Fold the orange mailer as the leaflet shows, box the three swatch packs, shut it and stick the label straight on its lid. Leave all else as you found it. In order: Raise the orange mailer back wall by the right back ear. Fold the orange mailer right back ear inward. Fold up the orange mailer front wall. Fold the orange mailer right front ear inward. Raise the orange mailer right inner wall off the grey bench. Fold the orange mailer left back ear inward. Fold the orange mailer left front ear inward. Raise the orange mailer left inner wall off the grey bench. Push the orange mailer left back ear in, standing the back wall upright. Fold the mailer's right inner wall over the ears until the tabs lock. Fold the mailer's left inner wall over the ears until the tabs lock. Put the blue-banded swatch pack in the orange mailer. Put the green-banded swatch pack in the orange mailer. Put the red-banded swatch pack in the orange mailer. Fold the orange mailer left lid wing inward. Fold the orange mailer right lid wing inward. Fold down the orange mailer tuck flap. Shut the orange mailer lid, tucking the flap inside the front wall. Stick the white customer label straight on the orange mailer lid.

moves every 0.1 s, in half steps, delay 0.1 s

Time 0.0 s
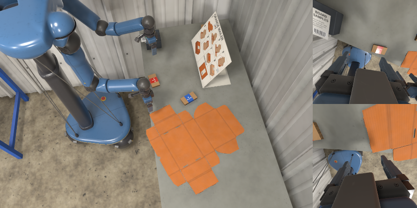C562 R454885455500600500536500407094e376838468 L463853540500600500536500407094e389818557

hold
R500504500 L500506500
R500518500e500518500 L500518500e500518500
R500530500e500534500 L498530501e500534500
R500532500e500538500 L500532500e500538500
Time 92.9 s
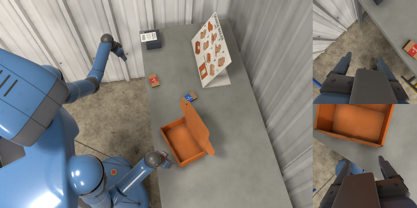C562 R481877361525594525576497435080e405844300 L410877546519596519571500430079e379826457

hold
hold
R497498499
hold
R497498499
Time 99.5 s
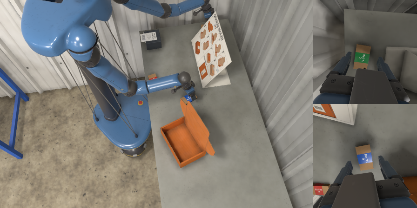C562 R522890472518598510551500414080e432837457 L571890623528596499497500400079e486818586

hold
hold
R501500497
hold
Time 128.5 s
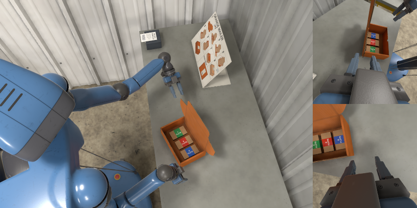C562 R501874340537591518544500410060e414844293 L502853449531564430410497457036e424814438

R511496506502490499500
R520490506507478497496
R532484508512468497500
R541480513512460497493
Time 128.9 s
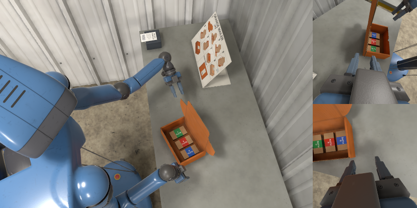C562 R504873342536591522551501414060e415844294 L503854450531564430410497457036e424814439

R545480517514456496500
R546480519514456496493
R547480518514456496500
R547480517514454496497
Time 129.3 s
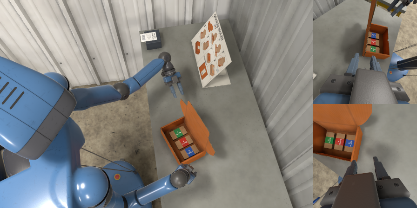C562 R514869345528587542576508435051e425844298 L503854450531564430410497457036e424814438

R547478517515454495500
R547478517515456495500
R547480517514456496500
R545480517514454496495
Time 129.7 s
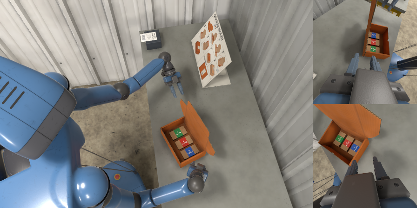C562 R524865349512580559593511466048e442842301 L503854450531564430410497457036e424814439

R545480517514454496500
R545480517514454496497
R547478517514456496500
R547478517514456496500
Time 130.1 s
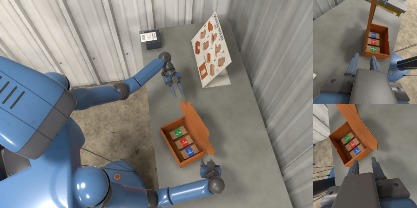C562 R533861353494574567599510497040e462834303 L503854450531564430410497457036e424814438

R545480517514458496500
R540482515514460496496
R530486513510470498500
R518492507505480498500
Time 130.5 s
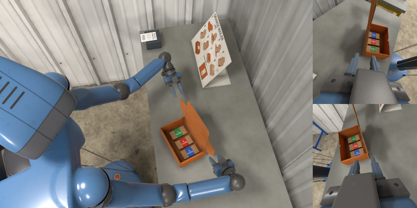C562 R544856357471566569594505535036e482820305 L503854450531564430410497457036e424814438

R508496503
hold
R499500498500500500500
hold
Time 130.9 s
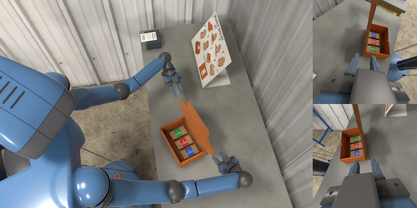C562 R547855358465564568590503543036e488813307 L503854450531564430410497457036e424814439

hold
hold
hold
hold
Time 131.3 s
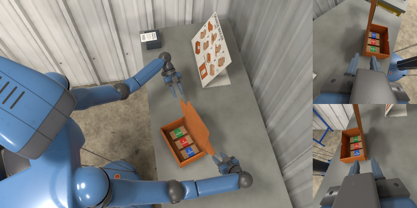C562 R547855358465564568590503543036e489813307 L503854450531564430410497457036e424814439

R497500497
hold
hold
hold
R494510511 L505512487500498500497
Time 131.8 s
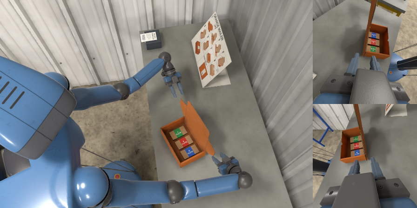C562 R547855358465564568590503543036e488813306 L503854450531564430410497457036e424814439

R487522525500500500496 L512526473
R484528533500498500500 L515534465500498500500
R484530533499498498494 L515534465500496500500
R487526530 L515530469500496500497
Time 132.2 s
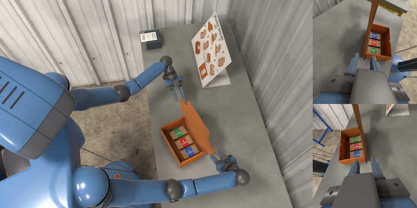C562 R545859362464564568590503544032e487814309 L505859445532564430410497456033e425816436

R488520523 L511522475
R492510512 L505512487
hold
hold
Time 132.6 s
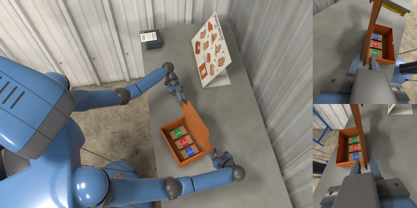C562 R542864367465565567590503544030e485816311 L508864440533564431411497454030e425818433

R500498500502500499470 L500498500499500498470
hold
hold
hold
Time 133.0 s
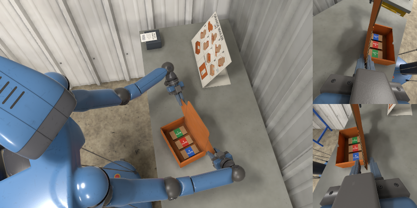C562 R542863367465564568590502544029e485816311 L508864440534564431411497454007e425818433

hold
hold
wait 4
L499500498
hold
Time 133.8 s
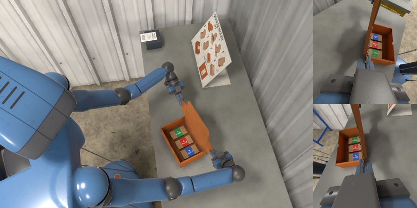C562 R542863367465564568590502544006e485816311 L508864440533564431411497454006e425818433

hold
hold
R496500500498510501500 L498500495501488502500
R492500497498522501500 L494500492501476502500
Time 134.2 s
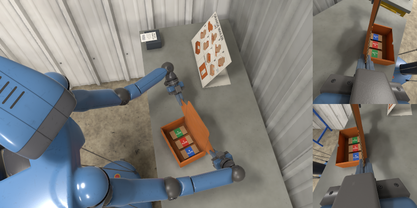C562 R542863367466565568590502543006e485816311 L508864440534564431412497453006e424818433

R486500498500530500500 L489498490502468499500
R483500496500534500500 L488498488502464499500
R483500496500536500500 L488498488500462500500
R484500498500536500500 L490500487501462502500
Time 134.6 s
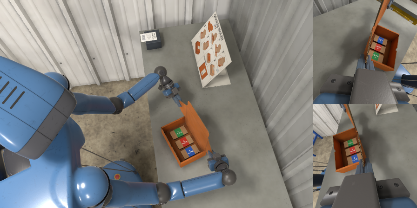C562 R540863366482565574598503521006e474826307 L505864438550565442426497433006e414829425

R484500503497536499500 L492500486501462502500
R485500505497536499500 L492500486501462502500
R483500505500536500500 L493500484502464499500
R483500505500536500500 L493498484502464499500
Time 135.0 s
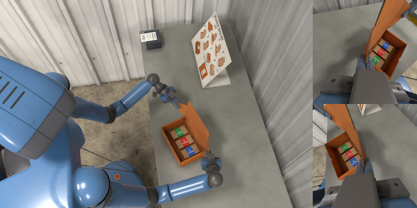C562 R537863366503566575600502494006e459835305 L503864436564565459448497415006e403837415

R485500505500534500500 L495498483500462500500
R485500505500534500500 L497498484500462500500
R485500506499536498500 L497500484500464500500
R486500508499536498500 L497500484500464500500
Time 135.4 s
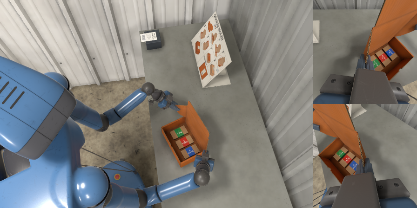C562 R534863366523566571594502467006e446841304 L502864433572566479475498403006e393842406

R486500508500536500500 L499498483500464500500
R487500510500536500500 L499498483500462500500
R487500510498536501500 L499498483502462499500
R487500510497536499500 L499500483501464497500
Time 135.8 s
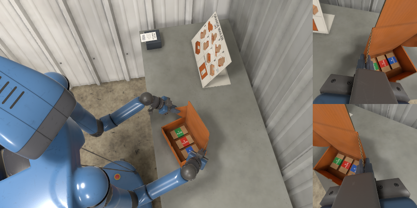C562 R531863368542566562582501442006e435843303 L502864430575566501503498400006e387843400

R487502510501536497500 L501500482502464495500
R487502510503534497500 L499502483502464495500
R486502508502534495500 L496504482503466492500
R486502508502534495500 L495506483506468489500
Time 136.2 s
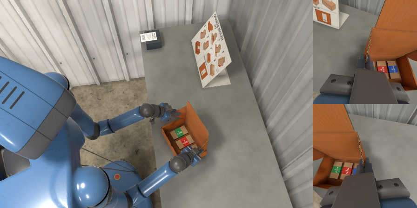C562 R528863370559565548563500422006e428844301 L501864426574564523531499405006e382844396

R485504506505532491500 L490510483507472482500
R485506505507530486500 L486514482508478474500
R480510500511524480500 L480520485513490470500
R479512496514516476500 L478524490515498469500
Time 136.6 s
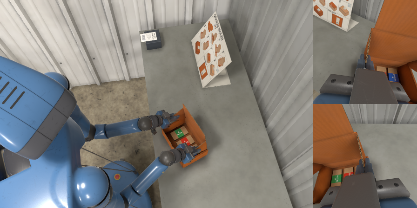C562 R525865371574557536543500410006e423845299 L499866422577548541548498412006e376845394

R480514494515508474500 L479526492515500469500
R483516492512504473500 L482526493514502472500
R487516490511500475500 L486526493514502476500
R490516491509498476500 L489526496513500479500
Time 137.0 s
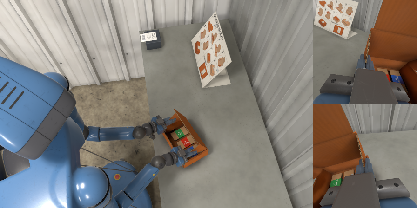C562 R521868370586536536539501408006e415844292 L495870421586524545547497412006e366844394

R490516491510500478500 L489526496511500480500
R490516493510500478500 L490522498510500483500
R491516495509500481500 L493518499507500486500
R491514495509500481500 L496514500504500489500
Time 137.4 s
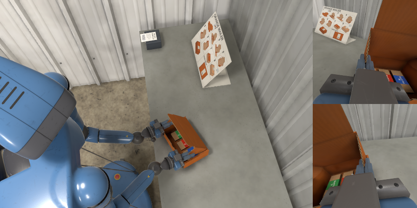C562 R519871368590521539540501408006e412844288 L493874419589508545546498411006e365844394

R490514498509500481500 L496510502504500494500
R491512500509500481500 L496506502501498497500
R494506501508500483500
R496502500
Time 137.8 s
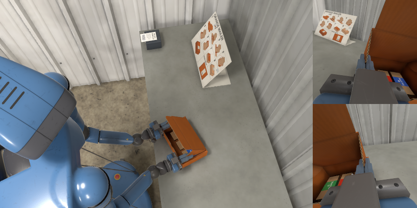C562 R516875368591504540540502409006e413844288 L492876419589502545545497411006e366844394

hold
L501500502
hold
R500500500500500500514
hold
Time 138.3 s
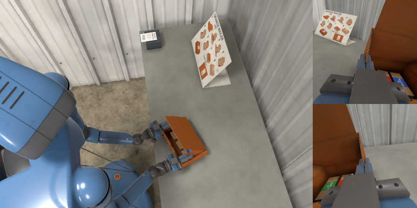C562 R516875368591502541540502409006e413844289 L492876419589502546546497411006e366844394

hold
hold
hold
hold
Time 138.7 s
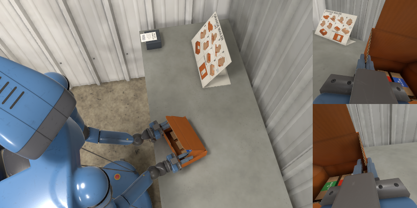C562 R516876368591502541541502409020e413844289 L492876419589502546546497411006e366844394

R492498497
R476498486499498498500
R455494478495496498500
R437484475485494496500
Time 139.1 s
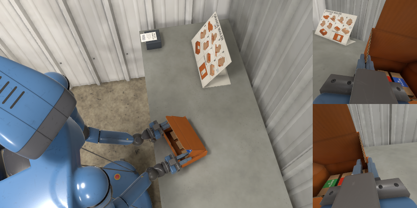C562 R512875366591502541541501409020e411844287 L492876419589502546546497411006e366844394

R435470481474492492505
R452458495464492487500
R468450507457492486509
R475448513454492485500
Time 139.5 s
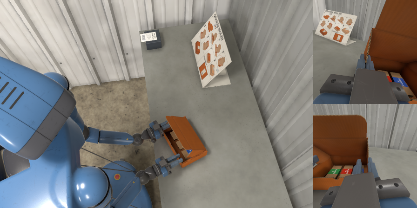C562 R500868363589506545546478414021e404840275 L492876419589502546546497411006e366844394

R478448514454492485505
R478448514454492485500
R477448512454492485503
R477446512452492486500
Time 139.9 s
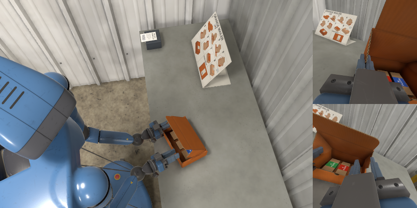C562 R495857366587513548546446430036e404839270 L492876419589502546546497411006e366844394

R477448512452492486504
R477450512454490485500
R481450517453490483503
R488450523453492483500
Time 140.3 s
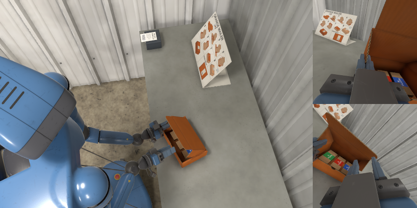C562 R490845368585520548543421457043e407839267 L492876419589502546546497411006e366844394

R502454534454492485500
R524460550455492487500
R541466563455494487500
R549472566459494485500
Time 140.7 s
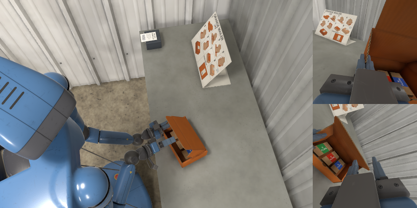C562 R492835377585527545535407489043e412842277 L492876419589502546546497411006e366844394

R546478559467494489500
R533484540475496493500
R517490523485496496500
R507496510
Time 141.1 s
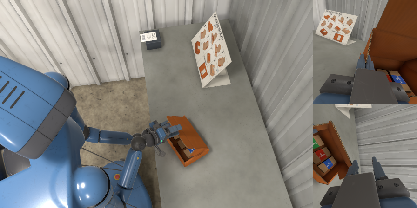C562 R501831388586531541528405512043e420845296 L492876419589502546546497411006e366844394

hold
hold
hold
R508514499500496500500
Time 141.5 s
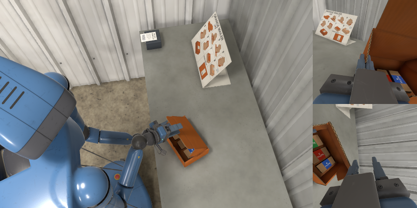C562 R501831389586531541528405514043e421845298 L492876419589502546546497411006e366844394

R513528501499492503500
R500534496496494506500
R484536489494498511500
R483542490490498517500
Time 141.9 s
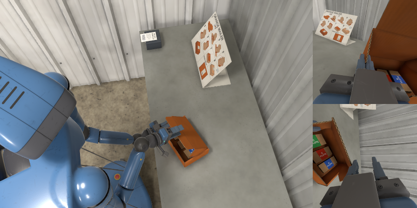C562 R501837388583534544530406517043e420845296 L492876419589502546546497411006e366844394

R489544494488500523500
R497548497486500528500
R503548501483500531500
R509550505483500531500
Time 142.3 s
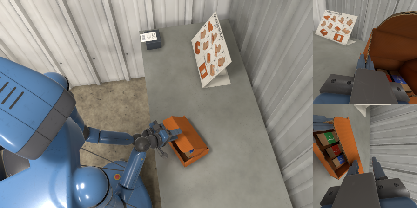C562 R499845387575552540546415525043e420845297 L492876419589502546546497411006e366844394

R512548508483500531500
R517546510483500531500
R520542511484500529500
R520532511486500524500
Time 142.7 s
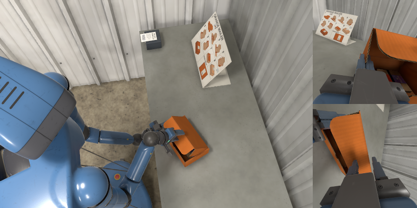C562 R501853388562571534562429534043e426844306 L492876419589502546546497411006e366844394

R517522508490502517500
R509512505496502511500
hold
hold
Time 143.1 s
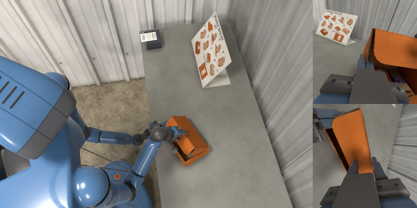C562 R504858390551581528572441538043e432842313 L492876419589502546547497412006e366844394

R502504499499500498500 L499500498500502500510
hold
hold
hold
hold
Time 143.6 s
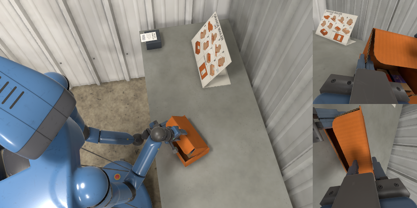C562 R504858390552581528571441538043e432842313 L492876419589502546546497411006e366844394

hold
L497500499
L483498492
L466498482501498502500
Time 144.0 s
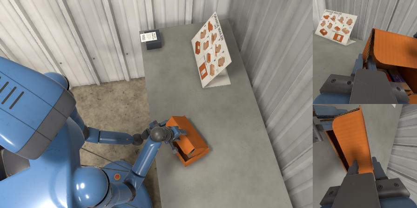C562 R504858390552581528571441538043e432842313 L492876419589502546546497411016e366844394

L454498479499500507497
L451498482496502515500
L463498495490502522500
R501502502 L479498507485504526500
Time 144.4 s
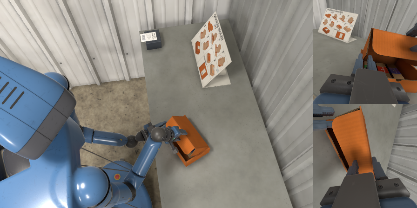C562 R504858390552581528571441538043e432842313 L484876416589506546546498411016e356843396

L490498511485506526495
L494496511484506524500
L497498512484506522500
L497498512484508522500
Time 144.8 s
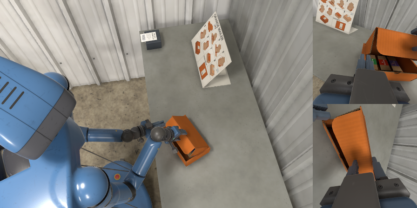C562 R504858390552581528571441538043e432842313 L479875417586530540543497410006e350842394

L499500512484508524494
L503502512483510525500
L510504513478512525500
L521508513477516521500
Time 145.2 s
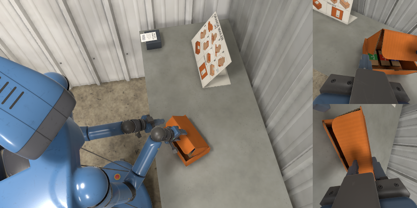C562 R504858390552581528571441538043e432842313 L479874420582549530538493408000e352842391

L533512510475520518500
L541516508473522514500
L543516509474522511500
L539518509478518510500
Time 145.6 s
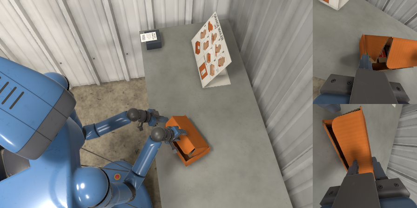C562 R504858390552581528571441538043e432842313 L484876422577563511529482406000e365844391

L531522506484512507500
L521526502491506504500
L512524501
L509522500499502498500
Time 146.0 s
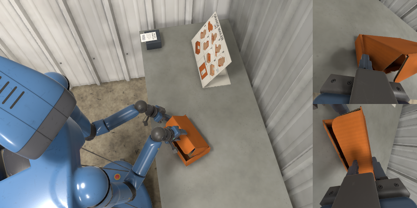C562 R504858390552581528571441538043e432842313 L492881424573568493519469407000e376845395

L508520499
L504516500
L502516499499500503500
hold
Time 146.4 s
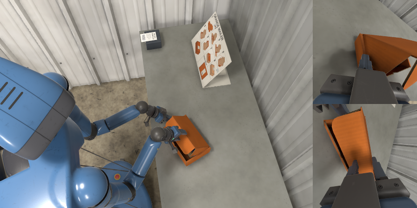C562 R504858390552581528571441538043e432842313 L493884424574566491518468407000e378844396

hold
hold
R507514506503498497500
R510526507505494491500
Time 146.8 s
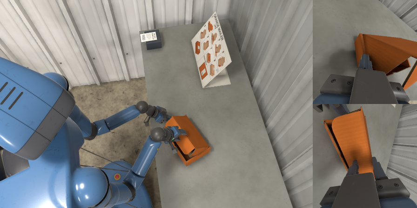C562 R504858390552581528571441538043e432842313 L493884424574566491518468407000e378844396

R503530503507496486500
R497530499510498483500
R497530497510500483500
R497530497509500481500
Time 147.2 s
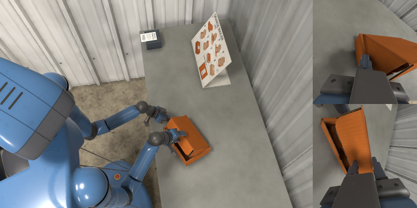C562 R504863390558574534564433537043e427844307 L493884424574566491518468407000e378844396

R497530497511500480500
R497532497512500482500
R497532499512500482500
R497530499511500480500
